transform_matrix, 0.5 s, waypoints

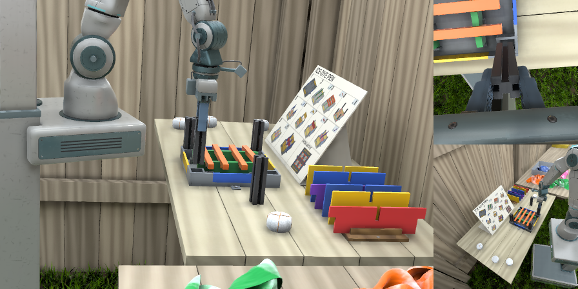R 265 -246 159, -1 1 -100, -36 -93 -1, 28. Base. Camera -481 -1554 544, 50 82 -28, 86 -50 8
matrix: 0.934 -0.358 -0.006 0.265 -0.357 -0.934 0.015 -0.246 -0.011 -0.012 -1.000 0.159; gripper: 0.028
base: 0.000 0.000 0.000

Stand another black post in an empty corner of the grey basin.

matrix: 0.934 -0.356 -0.008 0.264 -0.356 -0.934 0.012 -0.246 -0.012 -0.008 -1.000 0.146; gripper: 0.000
